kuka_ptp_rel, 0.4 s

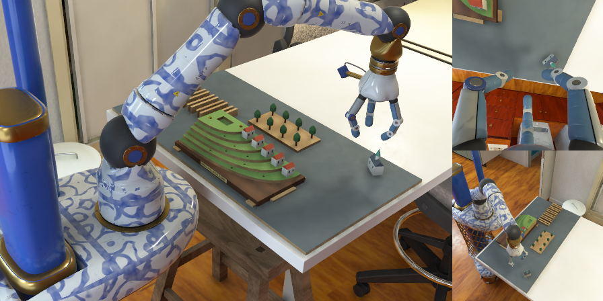R joints 19 37 -9 68 5 76 -7, 564 -221 165, -1 0 -100, 94 -33 -1, 55, tips 0 -36 147, 31 18 147, -31 18 146. Torso joints 583. Base. Camera -459 -866 864, 56 62 -55, 76 -65 4

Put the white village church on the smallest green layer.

PTP_REL {A1 -1.89, A2 5.29, A3 -2.79, A4 -6.37, A5 2.81, A6 1.25, A7 16.41}
GRIP(55.4)
